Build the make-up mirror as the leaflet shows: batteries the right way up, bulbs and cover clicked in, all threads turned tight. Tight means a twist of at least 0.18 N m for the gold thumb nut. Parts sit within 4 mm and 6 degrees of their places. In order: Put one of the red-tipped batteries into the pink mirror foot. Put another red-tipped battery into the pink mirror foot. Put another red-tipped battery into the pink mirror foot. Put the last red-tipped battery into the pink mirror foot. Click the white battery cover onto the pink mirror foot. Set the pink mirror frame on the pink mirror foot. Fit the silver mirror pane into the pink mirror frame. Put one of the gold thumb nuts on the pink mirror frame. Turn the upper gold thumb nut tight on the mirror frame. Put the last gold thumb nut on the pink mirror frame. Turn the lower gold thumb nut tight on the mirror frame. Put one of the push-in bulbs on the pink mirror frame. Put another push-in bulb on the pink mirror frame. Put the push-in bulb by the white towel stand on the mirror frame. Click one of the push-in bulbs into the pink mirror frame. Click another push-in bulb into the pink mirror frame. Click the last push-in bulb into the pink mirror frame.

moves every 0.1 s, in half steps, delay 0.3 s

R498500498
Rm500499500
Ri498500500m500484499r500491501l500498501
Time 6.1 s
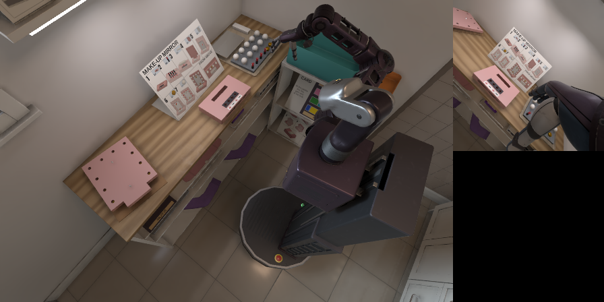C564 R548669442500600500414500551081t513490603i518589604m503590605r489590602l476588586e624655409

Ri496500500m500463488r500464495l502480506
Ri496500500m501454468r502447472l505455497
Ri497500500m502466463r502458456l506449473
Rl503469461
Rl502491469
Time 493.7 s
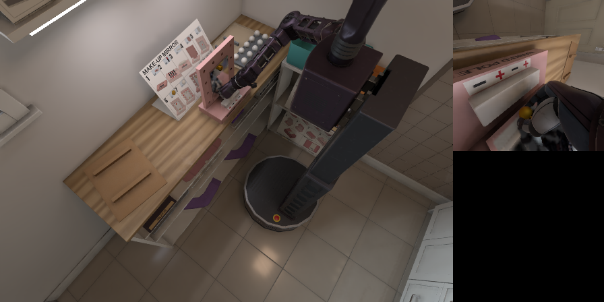C564 R483732450449565556441522422009t514524604i514554605m505536558r492534552l482534547e566664473

R508502505442498543500t500509498i501493498l500500499
R508504505457500535500t500504499i500497499m501500500
R506502502476502520500t499500500i500501500m500500502r500500501l500500501
R502500500489502509500t500497500i500502500
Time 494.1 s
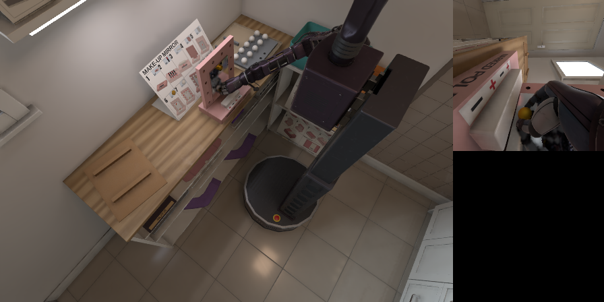C564 R483732449426563524445463425012t514521604i513554605m505536555r492534550l482534545e587684462

R502500500498500504500t501496500i500502500
hold
hold
R495498494524500480500
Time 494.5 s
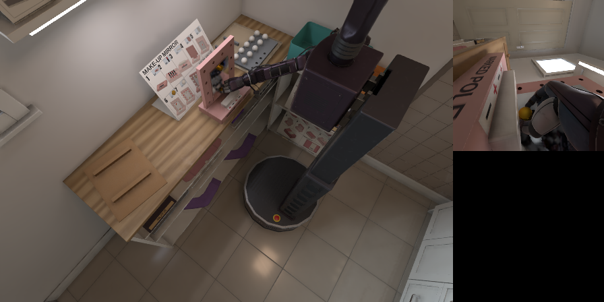C564 R484732450420558518448450431016t513519604i513558605m505536557r492534551l482534546e589689456

R491494489549500462500i500499499
R491492491560502457500i500499500m500500502r500500501l500500501e432396589
R495498494562502453500t499500500i500501500m500500503r500500502l501499502e408398567
R497502494567502447500i500502501m500500505r500500504l501498504
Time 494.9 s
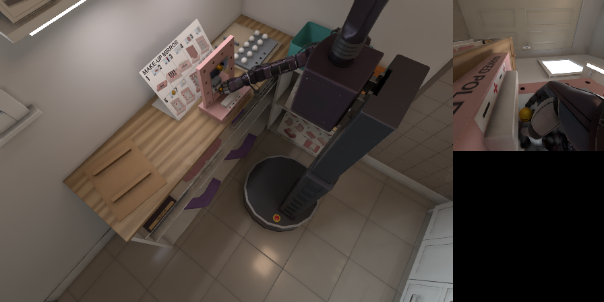C564 R483732449428564528443470423018t514517604i513558605m505536557r492534551l482534546e586682464

R497504492571500444500t498501501i499503501
R498502494562500451500t499504500i499497500
R498500496539500469500t499505500r500500501
R498498498504500494500t500507499i501493499
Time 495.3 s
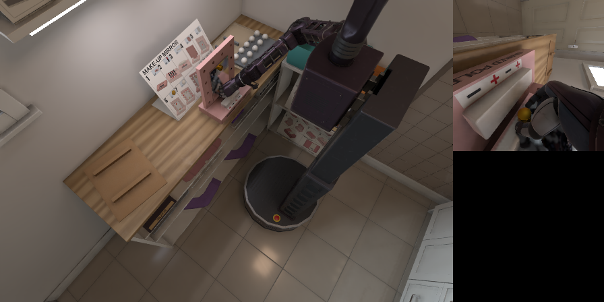C564 R483732449452564560442528424018t513517604i513560605m505536561r492534555l483533549e564663473

R500498500464500525500t502523493i504478492m500500498r500500498l500501499
R502498502436500547500t504535484i506467483m500500497l500500498
R504498502427498554500t503533485i505470485r500500497
R504496502429498554500t502524491i503477490m500500497l501500498
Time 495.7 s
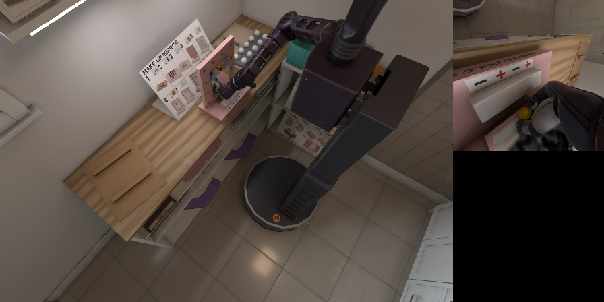C564 R483732449452564560441528424011t513522604i514555605m505536561r492534554l482533549e561662473

R506498500436498551500t501521493i502481492r500500498l501500498
R508500505442498545500t500513496i502489496
R508502503461500531500t500505499i501496499m500500501r499500500l500500501
Rt500500499i501501500r500500501
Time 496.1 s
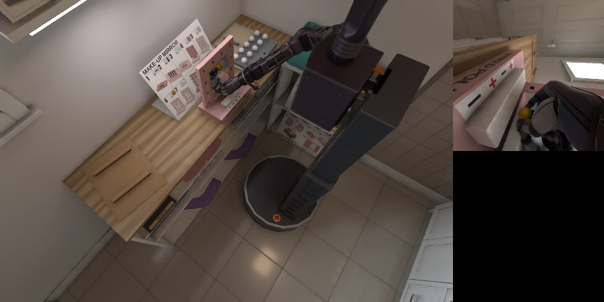C564 R483732449430565530442473423011t514522604i513554604m505536558r492534552l483533547e585680466

R498498496517500489500t500498500i500503500
R495496492545500468500t500498500i500503500
R493496489562500455500i500502500e429400584
R495500492566502449500
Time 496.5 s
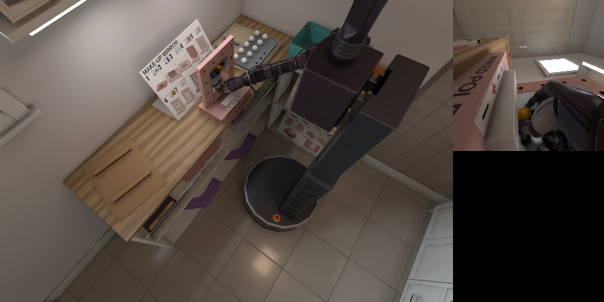C564 R483732449424561522445459427014t514520604i513556605m505536559r492533552l482533548e588686460

R497504492571500446500
R498504494571500444500t499501500i499501501m500500503r500500502l500500502
R500500496558500455500t499510498i500493499
R500498496534500473500t501527491i503476491m500500501r500501500l500501500
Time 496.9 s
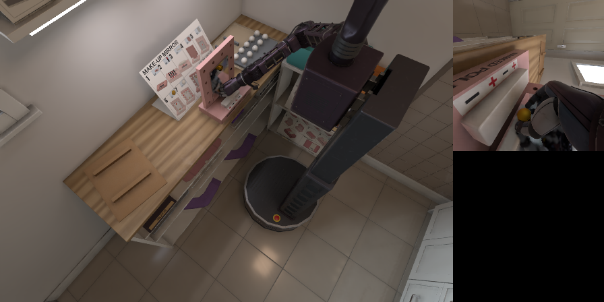C564 R483732449446565553440515421017t514518604i513558605m505536559r492534553l482533548e569666473

R500500498496500502500t505540481i507463480m500500497r500500498l500500498
R502498500457502531500t503532486i506470485
R504496500434500549500t502524491i504479491m500500497r500500498l501500498
R504496502427498554500t502523492i504480492m500500497r500500498l501501498
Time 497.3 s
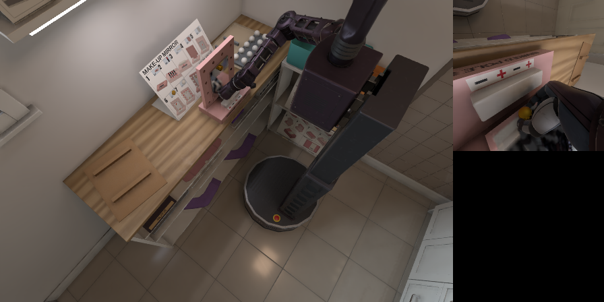C564 R483732449458559569446544428010t513523604i513554604m506536560r492534553l482533549e557660472

R504498502429498552500t501521492i502482493r500500498
R506502500438498547500t500519494i501484494m500500497r499500498l500500498
R506506502446498542500t500512497i500491497m500500499r500500499l500500499
R506504502463500531500t500504500i502498500m500500501r500500501l500500501
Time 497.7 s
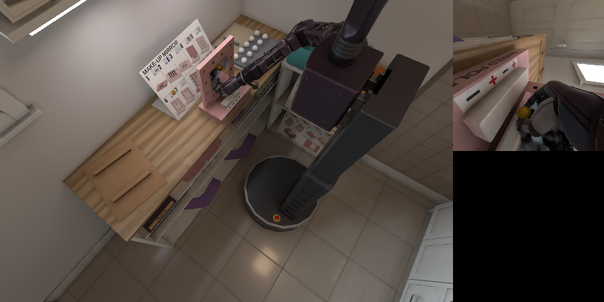C564 R483732450435567537440485422011t514522604i515554605m506536556r492534551l483534546e581675469

R504502500487500513500t500499500i501501500
R498500496517498487500t501497500i501502500
R493498491545498468500
R493496491560502457500i501501500e429400582
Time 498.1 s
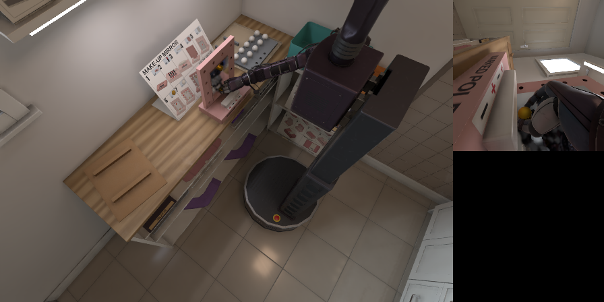C564 R483732450422559520447453429012t513521604i514556605m506536556r492534551l482534546e589688458

R497498494562502453500i501499500e407400563
R499502492567500447500
R497504492569500445500
R498502494558500453500t498504500i497500500m500500506r500500504l500499503
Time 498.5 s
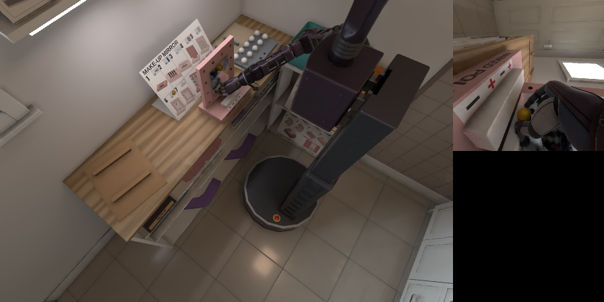C564 R483732449440566545439499420016t515518604i516557605m506536556r492534551l482534547e576671472

R500500494537500469500t500518496i499486496m500500504r500500503l500499502
R500498496500500498500t502532487i502471487m500501501r499501500l500500499
R502498500460500529500t503535483i505467482m500500497r500500498
R504496500436500547500t502531486i504471485r500500498
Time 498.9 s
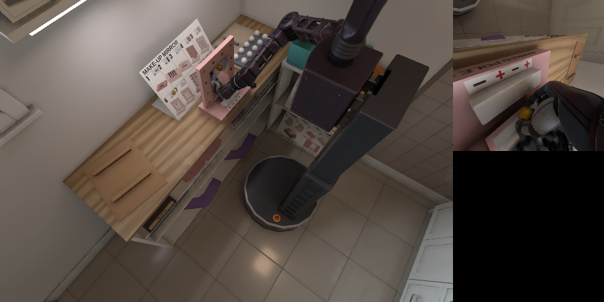C564 R483732449460559570447548430012t514522604i514556605m506536560r492534554l482533549e556660471

R504496500429498554500t501525491i503476490m500500497r500500498l501501498
R504496500431498553500t501520494i502481493r500500498
R506498500436498549500t500517495i502485495m500500497r500500498l500500498
R508502503444498544500t500512497i502491497l500500499
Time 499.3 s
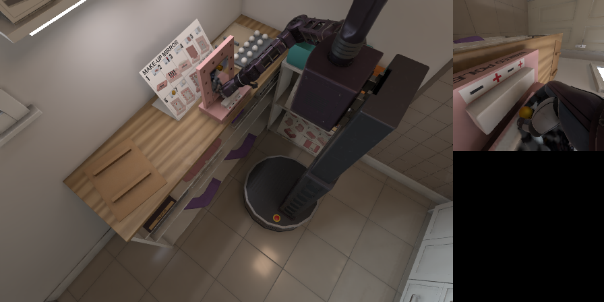C564 R483732450442567546439503421010t514523604i513554604m506536557r492534551l482533546e574669472

R508502503461500533500t499505499i500497499m500500501r500500501
Rt500500499i499501500l500500501
R496498496517500489500t500497500i499502500
R493496491545500468500t500496500i499503500
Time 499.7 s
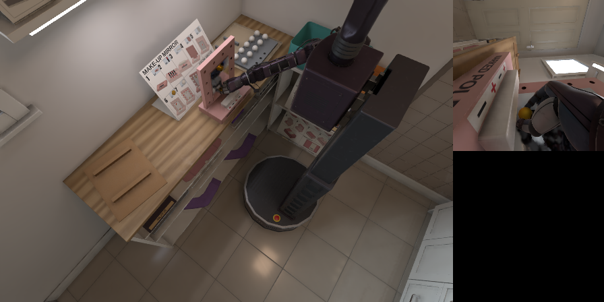C564 R483732449423560520446455429011t513522604i513555605m506536555r492534550l482534544e589687459

R493496491562500455500i500502500e429398584
R495500494566502449500e396388570
R497504494571502446500
R498504494573500444500m500500502r500500502l500500502
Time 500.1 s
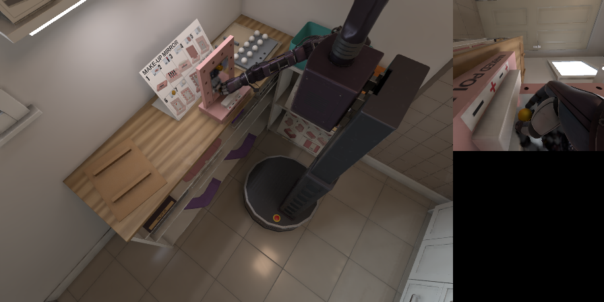C564 R483732449433565536441484421018t514517604i512558605m506537556r492534551l482534545e581676468

R498502496558500453500t500511498i501492498m500500506r500500504l500499504
R500500498535500471500t502528491i504475491m500500503r500500502l500500502
R502498498496500502500t504540481i507464480m500501499r500501498l500500499
R502496498455500530500t504539479i507464478m500500497r500500498
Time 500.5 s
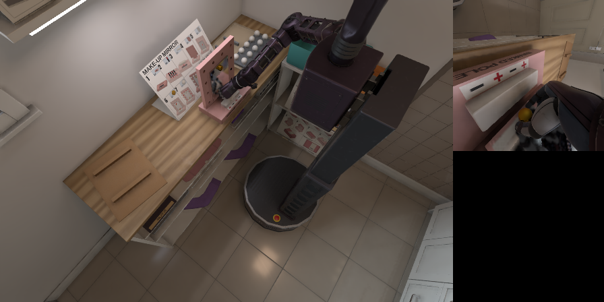C564 R483732449457560568445542428015t514519604i513557605m506536559r492534553l482533547e557660472

R504496500434500549500t504538480i507465479m500500497r500500498l501501498
R504496500427500556500t503534483i506468483m500500497r500500498l501501498
R504496500431498553500t502529488i505473488
R506500502438498547500t501523491i503479491m500500498r500500498l500500498
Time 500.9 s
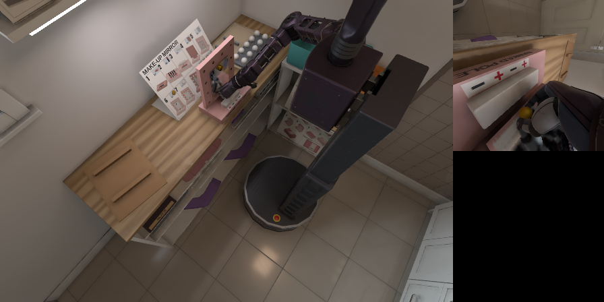C564 R483732450448566554440516422009t514524604i514554604m506537557r492534552l482534546e568665473

R506502504446498542500t500515496i502487496l500500499
R506502502465500529500t500505499i501496499m500500501r500500501l500500501
R504502500483502517500t500499500i500501500l500500501
R502500500491502507500t500497500i500502500
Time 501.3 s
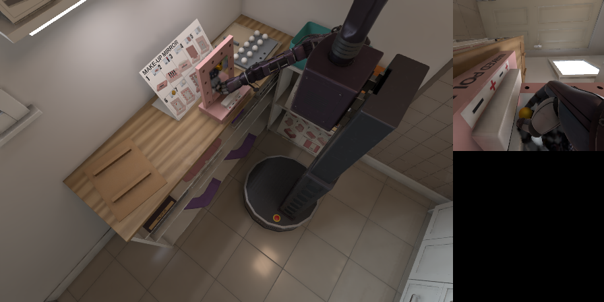C564 R483732450425562523445460427011t514522604i514554605m506537555r492534549l482534544e588685461

Rt501497500i500502500
hold
Ri500501499
R498500498506500497500
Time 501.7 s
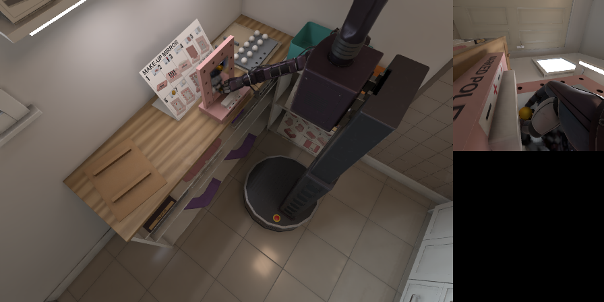C564 R484732450421558518448450431015t514520604i513558605m506537556r492534551l482534545e589689456

R495498494528498480500
R493494489549498464500
R493494491562500457500t499498500i500499501m500500502r500500501l500500501e431396587
R497498494566502453500m500500503r500500502e406398567
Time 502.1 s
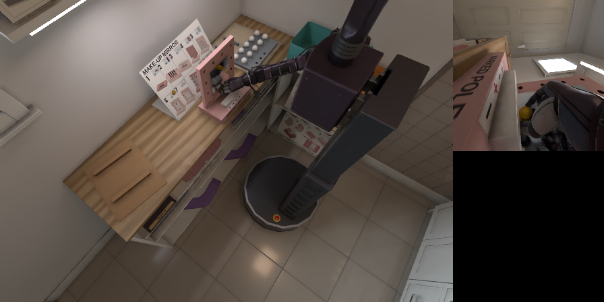C564 R483732449424561522446459427017t514519604i513559604m506537556r492534551l482534545e588686459

R498502494567502447500t498502500i500502501m499500506r500500504l500499505
R498504494571502444500t499508499i500496499m499500504l500499503
R498502494558500453500t501520495i502484495m499500500r499500500l500499501
R498500494535500471500t503532487i504470487m500500497r499500497l500500498
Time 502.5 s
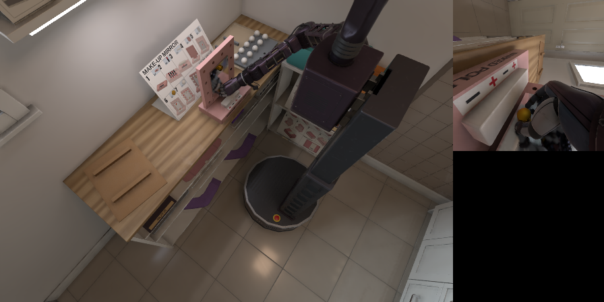C564 R483732449446565553440515421018t514517604i513559605m506537560r492534553l482534547e570667473

R500498496500500498500t505540478i507463478
R502496498460500529500t504538479m501500497r500500498l501501498
R504496498436500547500t504536482i506466481r500500498l501501498
R504496500429498552500t502529487i504472487m500500497r500500498
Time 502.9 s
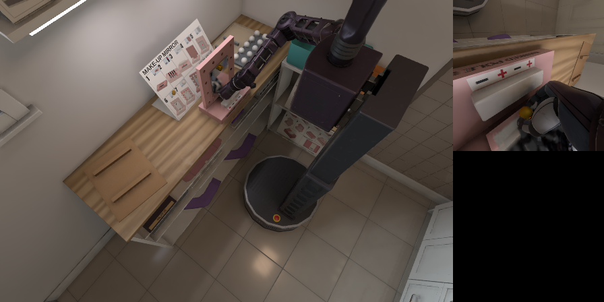C564 R483732450459559569446545429009t514524603i514555604m505537559r491534552l482533547e557660472

R502496500433498553500t501523492i503478492r500500498l500500498
R504498500438498549500t500518494i502484495m500500498r500501498
R506500504444498544500t500512497i502491498r500500499l500500499
R508502503461500531500t500505499i501497499m500500501l500500501
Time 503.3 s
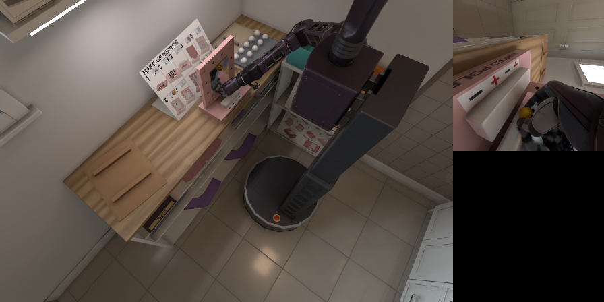C564 R483732449436566538440487421010t514523604i513554604m505537556r491534550l482534545e580675470

R504500500483500517500t500500499i500501500r500500501
R498498496517500489500t500498500i500502500r500500501
R493496491547500468500t501497500i501503500
R493496491562502455500e427398584
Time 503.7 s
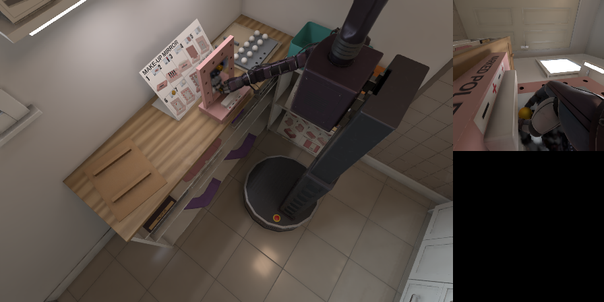C564 R483732450421559519447453429012t514522604i513556605m506537556r492534549l482534545e589688458

R495500492566502449500i500499499e398390568
R499504492571500446500t499501499e376398538
R498504494571500444500i499501500m500500502r500500502l501499502
R500500496558502455500t498500500i499499501m500500506r500500505l501499505
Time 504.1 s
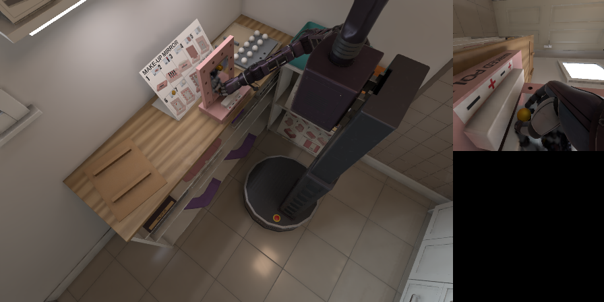C564 R483732449440566545440500420017t515517604i514558605m505537556r492534550l482534545e576671471

R500498496534500473500t498499501r500500505
R500498498496500502500t499500501i500501501
R502498502457500531500t500514498i501489497m499500500r500500499l500500499
R504498504434500549500t502530490i504474489m500500498r500500497l500500498
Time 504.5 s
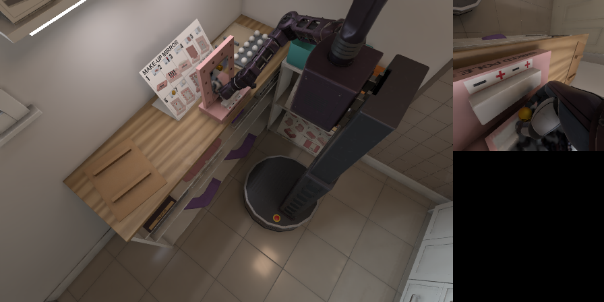C564 R483732449459558570447548430017t513518604i513557605m506536561r492534554l482533550e555659471

R506498504427498554500t505540480i507464479m500500497
R504500504431498553500t503532486i505472486m500500497r500500498l501500498
R506502504438498547500t502525491i503478491m500500497r500500498
R508504505444498542500t500517495i502485495m500500499
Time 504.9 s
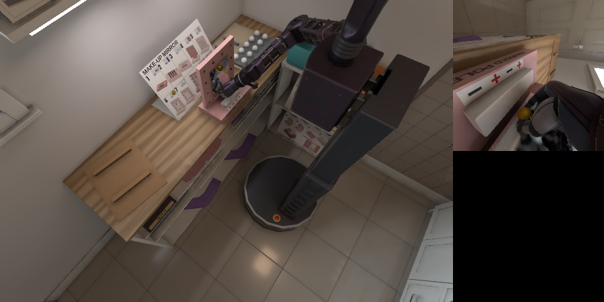C564 R483732449441566545439500420011t513522604i514554605m505537560r492534553l482533548e575670472

R506506502463500529500t500505499i500495499m500500501r500500501l500500501
Rt501499500i499501500m500500502
R496500496519500488500t502497500i500502500
R493498493545500468500
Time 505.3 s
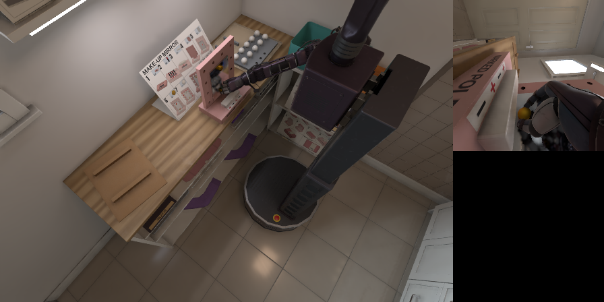C564 R483732449422560520446455429011t512522604i513555605m505536558r492534552l483533547e589687458

R493496493558500457500e431400587
R497498494564502453500e406396569
R498502494569502447500
R497504492571500446500t499501500
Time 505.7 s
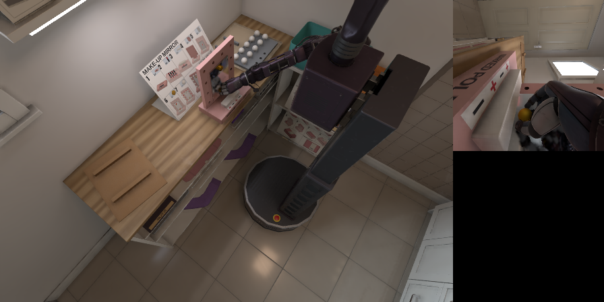C564 R483732449433565536441484421016t515518604i514557605m505537559r492534553l482533548e582677468

R498502494558500453500t499504499i500497499m500500503r500500502l500500502
R498500494537500469500t500518496i501484495m500500501r500500501l500500501
R500498496500500498500t502531488i504470487m500500498r500501498l500501498
R502498500460500529500t503534485i506467483r500500498l501500498
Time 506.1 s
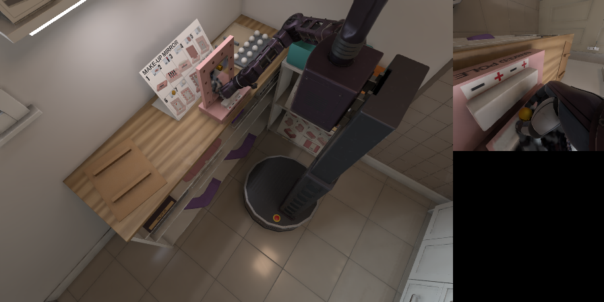C564 R483732449457559568445542428014t514520604i514557605m505536560r492534553l482533549e558660472

R504496502436500547500t502531487i505471486m500500497r500500498l501500498
R504496502429498552500t501524491i503477490m500500497r500500498l500500498
R504496502432498551500t501516495i502484494r500500498l500500498
R506500502436498549500t499508498i499493498m500500497r500500498l500500498
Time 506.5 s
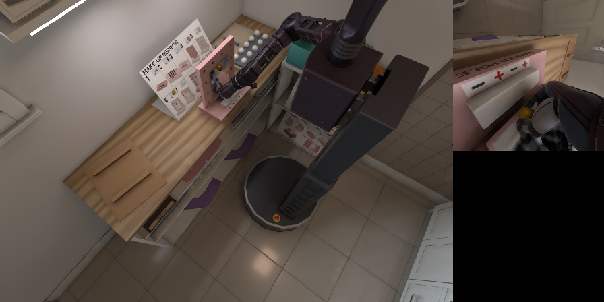C564 R483732449448565555440518422010t514523604i513554605m505537558r492534552l483533547e568665473

R506504504442498545500t500503500i499498500
R508504505461500533500t500502500i501499500m500500501r500501500l500500501
Rt501500500i502500500r500500501l500500501
R496500496517500487500t500498500i501501500
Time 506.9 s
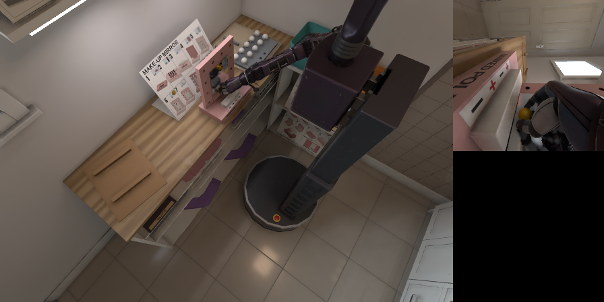C564 R483732449425562524445462426012t513521604i514555605m505537554r492534550l482533545e587685461

R493498493545500466500t500497500i501502500
R493496493562502457500i501502500e431402583
R495498494568502451500i501500500e406400565
R497502492569500445500
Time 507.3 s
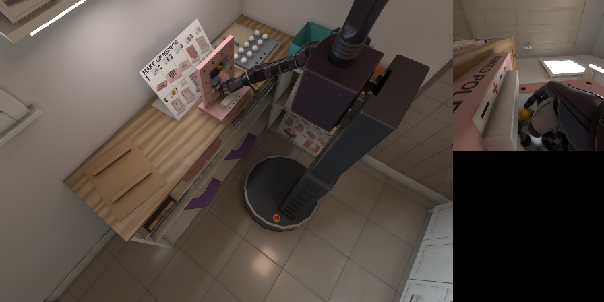C564 R483732449428564529443471423015t514519604i515557606m505537556r492534551l482533546e586682464

R499504492571500444500i500499500m500500502r500500502l500500502
R498502494558500455500t498502500i496500500m500500506r500500505l500500504
R500498496534500473500t500514497i498488496m500500504r500500503l500500503
R500498498496500502500t502529490i502473489m500501500r499500500l501500500
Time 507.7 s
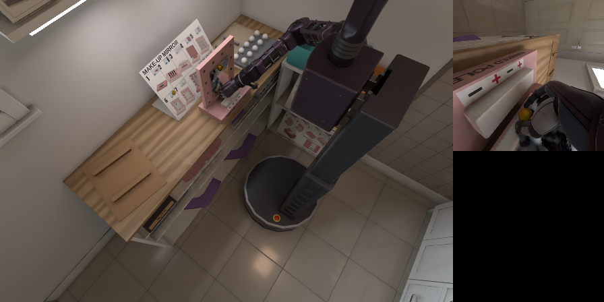C564 R483733449452562562443531424016t514518604i516557606m505536557r492534551l482533546e563664472

R502498500457500531500t502530488i504471486m500500497r500500498l501500498
R504496502434500549500t501521493i503481492r500500498
R504496502427498554500t501519494i503483494m500500497r500500498l500500498
R504498502429498552500t501512497i501490497r500500498l500500498
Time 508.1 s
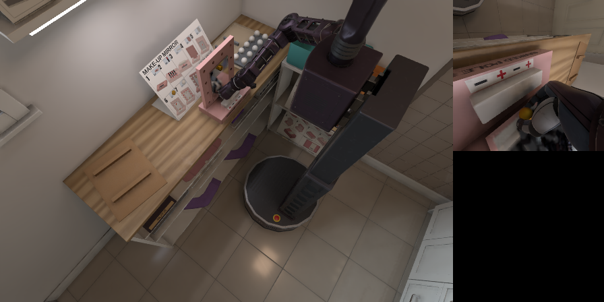C564 R483732449453563562443532425011t513522604i513554605m505537559r492534553l482533548e563664472

R506500504436498549500t499507499i500495499m500500497r500500498
R508504505444498544500t499504499i499498499m500500499r500500499
R506504504463500529500t500502500i500499500m500500501r500500501l500500501
R502502502483502515500t501499500i501501500
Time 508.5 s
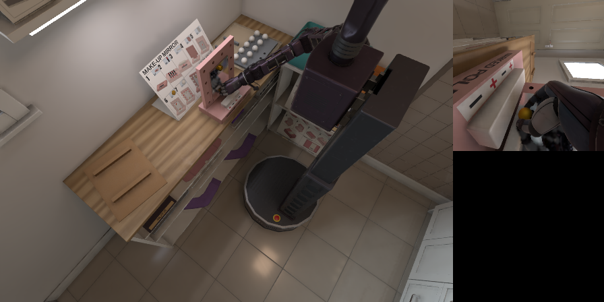C564 R483732449429564529443471423012t514521604i513554605m505537556r492534551l482533546e585681465

Rt501496500i501502500
hold
R500500498500500502500
R500500498
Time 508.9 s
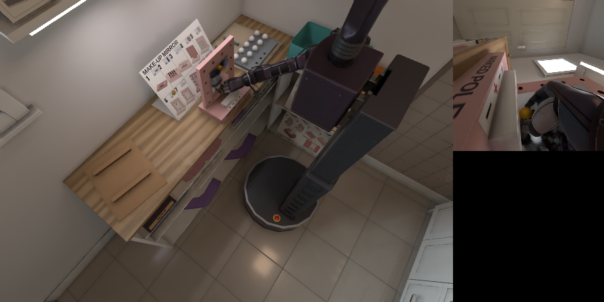C564 R483732450421558518448451430015t514520604i514558605m505537557r492534552l482533547e589688457

hold
R498498496511500491500
R495494494534500473500
R493492491556500458500m500500502r500500501l500500501
